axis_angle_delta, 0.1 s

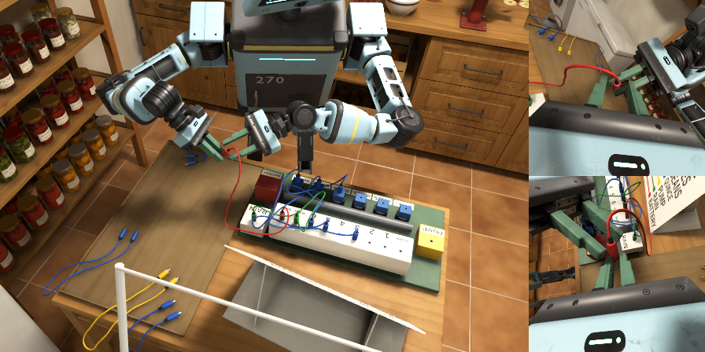R 492 -189 223, 23 68 -70, 95 -32 1, 12. L 494 -159 246, 35 -89 -28, -76 -44 47, 34. Base. Camera 1310 -75 1023, -68 0 -73, 0 100 1

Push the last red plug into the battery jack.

right position: 0.0 0.0 0.0; gripper: 0.0
left position: 0.2 -0.6 -0.1; rotation: -0.48 -0.61 0.64 0.2
base: 0.0 0.0 0.0
